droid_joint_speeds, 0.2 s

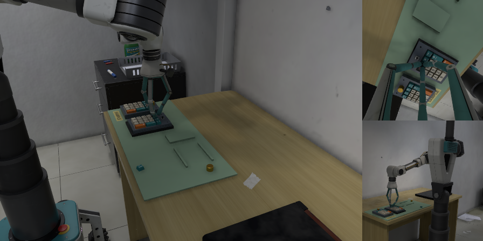R joints 78 28 -106 110 71 -74 -92, 487 -26 49, 0 0 -100, -100 3 0, 6, tips 0 -11 199, 8 4 199, -8 4 199. Torso joints 400. Base. Camera 222 -960 528, 32 82 -47, 93 -37 -2

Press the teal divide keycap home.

[-0.02, 0.24, 0.01, 0.25, -0.10, -0.03, 0.43, 0.85, 0.000, -0.017, 0.001, 0.016, 0.010, 0.001, -0.015, 0.010, 0.001, 0.002, 0.002, 0.001, 0.00]
